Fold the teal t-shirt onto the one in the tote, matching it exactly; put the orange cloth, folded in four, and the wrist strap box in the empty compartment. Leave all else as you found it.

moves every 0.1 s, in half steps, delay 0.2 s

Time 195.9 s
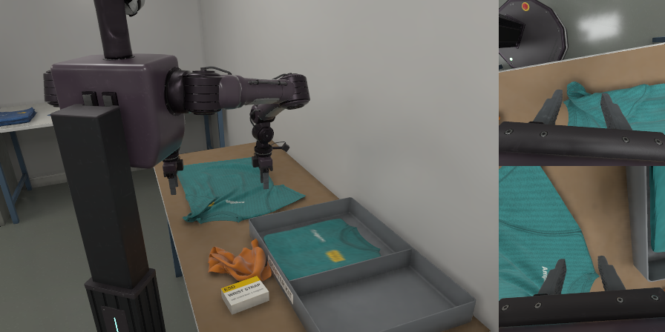C524 R505683609500600500518500402047e526576548 L417682603500600500492500600057e351583614

R508518519502490499500 L525522486500480500500
R505512514502492499500 L520516490500486500500
R503508508500494500500 L512512493500490500500
R501504502 L505506496
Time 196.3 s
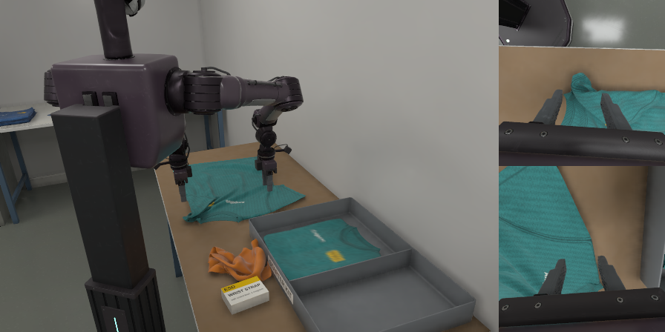C524 R508689614500600500527500404047e521579553 L424689600500600500474500597057e358589612

L500500497
hold
hold
hold
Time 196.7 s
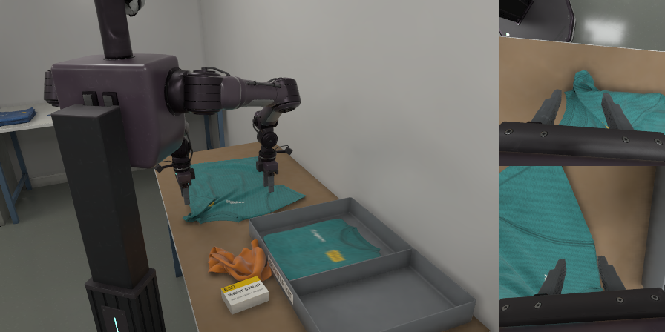C524 R509691615500600500530500405047e520580554 L426690599500600500470500595060e360591612

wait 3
R494496499 L496500498
hold
L496500498
hold
hold
